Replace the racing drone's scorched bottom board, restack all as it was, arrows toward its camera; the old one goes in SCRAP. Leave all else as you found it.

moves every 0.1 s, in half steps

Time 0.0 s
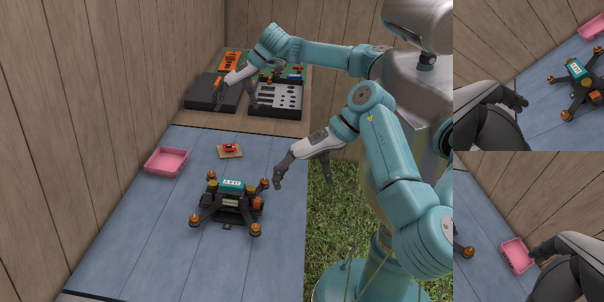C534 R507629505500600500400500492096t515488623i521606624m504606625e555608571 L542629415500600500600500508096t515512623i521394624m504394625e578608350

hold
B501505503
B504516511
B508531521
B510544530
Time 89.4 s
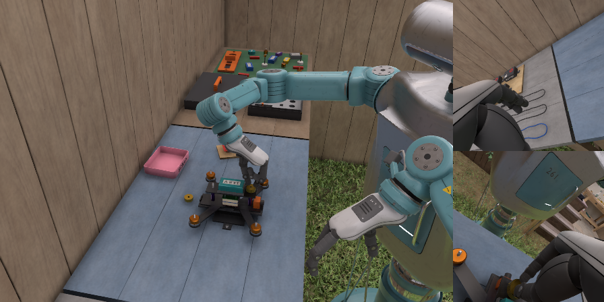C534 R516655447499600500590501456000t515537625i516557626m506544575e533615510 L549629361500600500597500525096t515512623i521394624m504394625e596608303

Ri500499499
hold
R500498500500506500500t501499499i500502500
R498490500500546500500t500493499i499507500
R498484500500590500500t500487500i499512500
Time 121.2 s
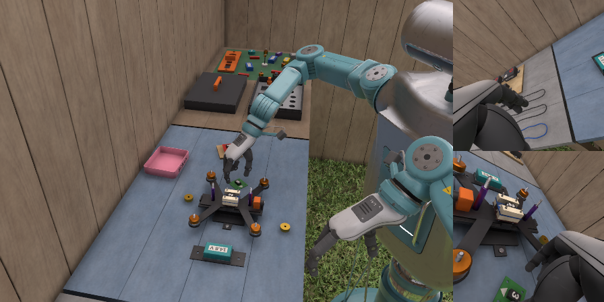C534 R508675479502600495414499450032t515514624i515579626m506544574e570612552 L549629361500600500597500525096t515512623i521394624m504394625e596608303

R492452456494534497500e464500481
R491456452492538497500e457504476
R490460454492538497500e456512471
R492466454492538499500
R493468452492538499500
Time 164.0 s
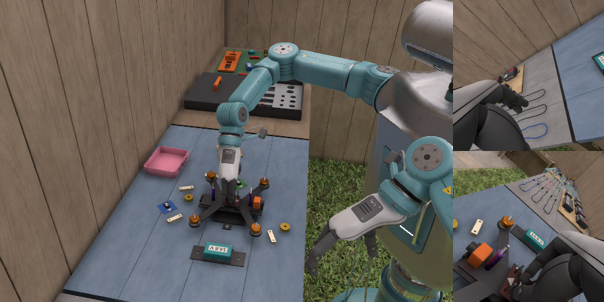C534 R503669449503600498478499402001t515535625i516557626m507543566e544604531 L549629361500600500597500525096t515512623i521394624m504394625e596608303

R500476500
R500472500
R500472500
R500472500
R500472500
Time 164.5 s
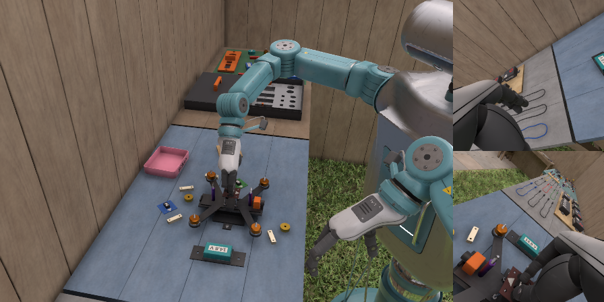C534 R503662449503600498478499402001t515535625i516557626m507545565e544602532 L549629361500600500597500525096t515512623i521394624m504394625e596608303

R495468503502502500500
R488464512502506500500e505478505
R471464532500518500500
R454470552500530500500
R440482568500538500500
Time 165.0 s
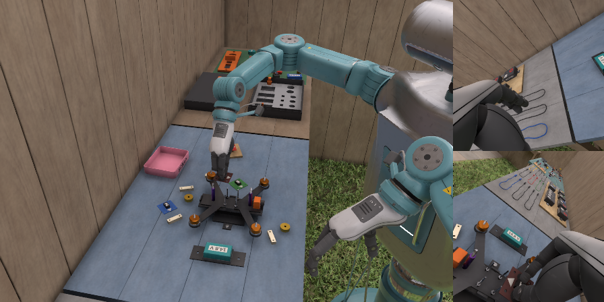C534 R496653457503600498463500407001t515535625i516557626m507545565e547598535 L549629361500600500597500525096t515512623i521394624m504394625e596608303

R430494577500544500500
R428506581500544500500
R430512581500544500500e509500509
R430518579500544502500e507500507
R430520577500544502500e502504502
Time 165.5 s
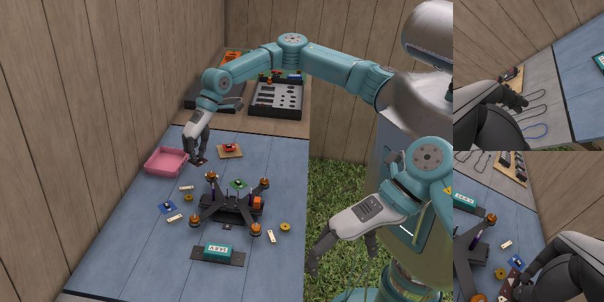C534 R477656478502600497429499429001t515535625i516557626m507545565e550598538 L549629361500600500597500525096t515512623i521394624m504394625e596608303

R430526577502544500500e495508495
R430528577502544500500e488506488
R432532577502544502500e486508486
R435536574500542502500e482512481
R438540570500538500500e479518475
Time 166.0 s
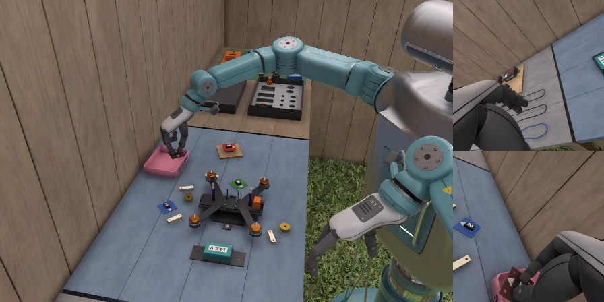C534 R459664498501600496407499462001t515535625i516557626m507545565e547601535 L549629361500600500597500525096t515512623i521394624m504394625e596608303

R443542563502536500500e472518468
R459538545502526502500
R476534525502516502500
R488520510
hold
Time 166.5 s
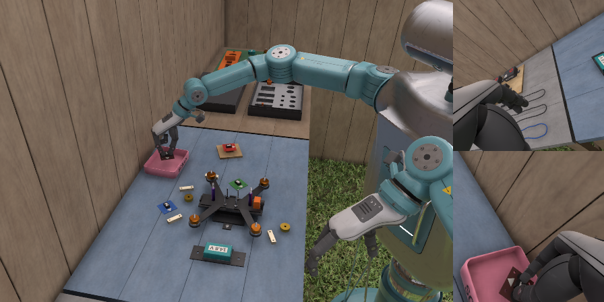C534 R451672507500600497402499479001t515535625i516557626m507545565e542605529 L549629361500600500597500525096t515512623i521394624m504394625e596608303

hold
hold
R500514500
R500526500
R500534500
R498532500
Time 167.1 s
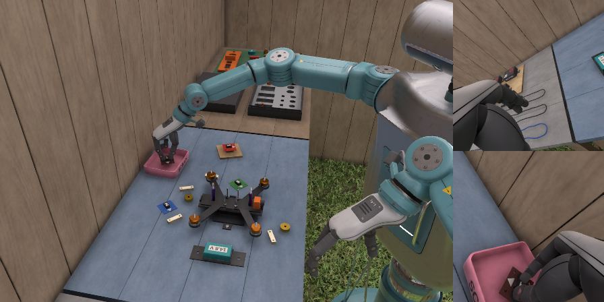C534 R451677507500600497402499478001t515535625i516557626m507545565e542608528 L549629361500600500597500525096t515512623i521394624m504394625e596608303

R500526500
R500520498
R500510500
hold
Rt502508498m500500499
